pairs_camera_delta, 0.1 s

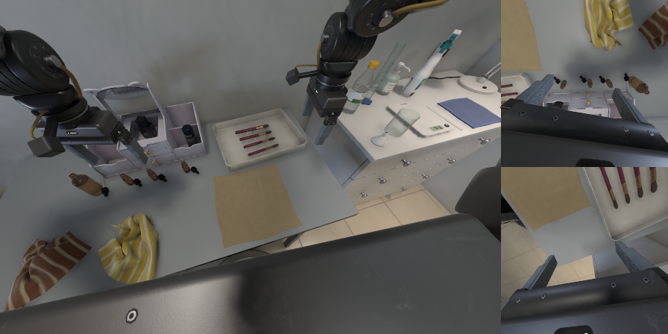R 178 -120 479, 0 57 82, -11 -82 56, 110. L -317 -20 398, 0 57 82, -100 1 -1, 110. Base. Head -11 55. Camera 558, 0 -57 -82

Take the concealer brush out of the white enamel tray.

R: position x=+1 y=+0 z=+0 rotation rx=+0.0 ry=+0.0 rz=+0.0 | L: position x=+1 y=-1 z=+1 | base forward=+3 left=+0 turn_left=+4.8
